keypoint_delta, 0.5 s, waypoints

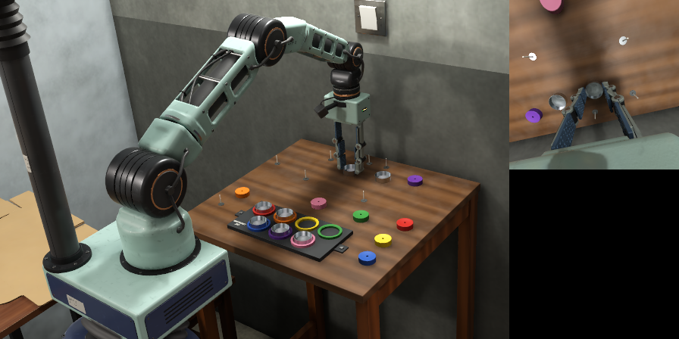R 145 852 1634, -1 100 0, -76 0 64, 39. Base. Camera 882, -5 46 89, 99 11 0

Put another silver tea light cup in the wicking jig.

R487463474497499502504499497
